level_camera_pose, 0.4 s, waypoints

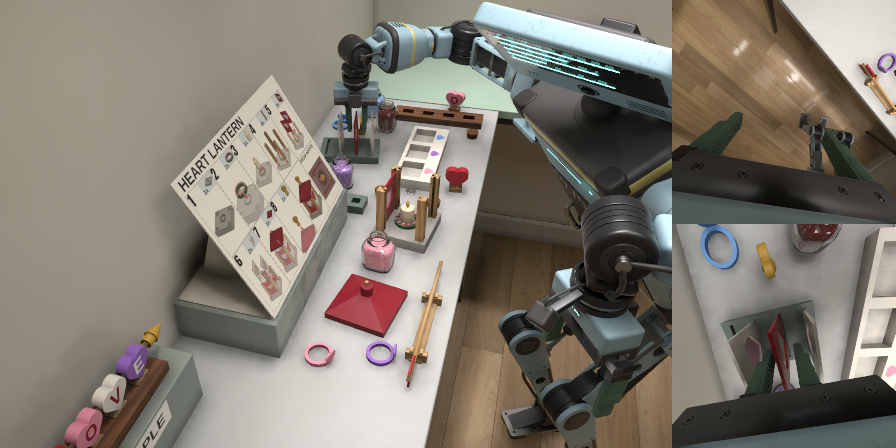R 32 802 1453, 1 100 0, 99 -1 -11, 27. L 282 621 494, 0 100 0, -22 0 97, 110. Base. Camera 889, -2 61 79, 100 3 0
R508700613501600500599499489027 L570655374500600500478500597110 B500500500

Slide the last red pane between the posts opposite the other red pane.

R508701613501600500599499489000
